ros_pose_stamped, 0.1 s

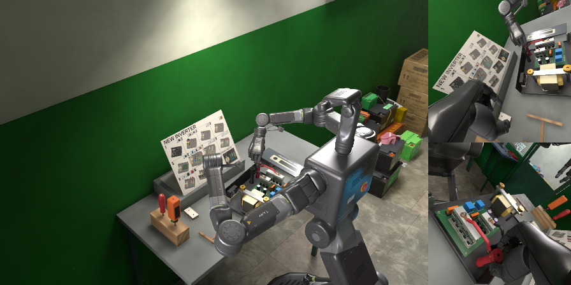R 462 -100 109, 0 0 -100, -48 88 0, 18, tips 15 24 124, 15 70 126, 6 43 73, -10 39 64, -22 39 57. L 367 302 273, 0 0 -100, -71 71 0, 19, tips 15 -23 124, 15 -71 125, 6 -43 74, -10 -40 66, -22 -39 59. Base. Camera -531 1197 1375, 58 -57 -57, -70 -71 -1
right_pose: {position: {x: 0.4624, y: -0.1003, z: 0.1090}, orientation: {x: 0.246, y: -0.969, z: -0.001, w: 0.002}}
right_gripper: {position: 0.0176}
right_thumb: {thumb_x: 0.0149, thumb_y: 0.0238, thumb_z: 0.1242}
right_index: {index_x: 0.0150, index_y: 0.0700, index_z: 0.1257}
right_middle: {middle_x: 0.0065, middle_y: 0.0429, middle_z: 0.0725}
right_ring: {ring_x: -0.0099, ring_y: 0.0391, ring_z: 0.0638}
right_little: {little_x: -0.0219, little_y: 0.0394, little_z: 0.0565}
left_pose: {position: {x: 0.3666, y: 0.3024, z: 0.2728}, orientation: {x: -0.383, y: 0.924, z: -0.001, w: 0.001}}
left_gripper: {position: 0.0189}
left_thumb: {thumb_x: 0.0154, thumb_y: -0.0232, thumb_z: 0.1242}
left_index: {index_x: 0.0149, index_y: -0.0709, index_z: 0.1254}
left_middle: {middle_x: 0.0060, middle_y: -0.0432, middle_z: 0.0737}
left_ring: {ring_x: -0.0097, ring_y: -0.0404, ring_z: 0.0657}
left_little: {little_x: -0.0216, little_y: -0.0388, little_z: 0.0591}
base: {forward: 0.0000, left: 0.0000, turn_left: 0.000}

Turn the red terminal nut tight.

right_pose: {position: {x: 0.4637, y: -0.0999, z: 0.1091}, orientation: {x: 0.443, y: -0.897, z: 0.000, w: -0.001}}
right_gripper: {position: 0.0175}
right_thumb: {thumb_x: 0.0142, thumb_y: 0.0234, thumb_z: 0.1242}
right_index: {index_x: 0.0149, index_y: 0.0694, index_z: 0.1257}
right_middle: {middle_x: 0.0065, middle_y: 0.0439, middle_z: 0.0745}
right_ring: {ring_x: -0.0099, ring_y: 0.0401, ring_z: 0.0658}
right_little: {little_x: -0.0217, little_y: 0.0395, little_z: 0.0578}
left_pose: {position: {x: 0.3668, y: 0.3028, z: 0.2725}, orientation: {x: -0.383, y: 0.924, z: -0.002, w: 0.001}}
left_gripper: {position: 0.0190}
left_thumb: {thumb_x: 0.0158, thumb_y: -0.0227, thumb_z: 0.1242}
left_index: {index_x: 0.0148, index_y: -0.0707, index_z: 0.1254}
left_middle: {middle_x: 0.0058, middle_y: -0.0437, middle_z: 0.0735}
left_ring: {ring_x: -0.0098, ring_y: -0.0404, ring_z: 0.0658}
left_little: {little_x: -0.0213, little_y: -0.0393, little_z: 0.0598}
base: {forward: 0.0001, left: 0.0001, turn_left: 0.000}
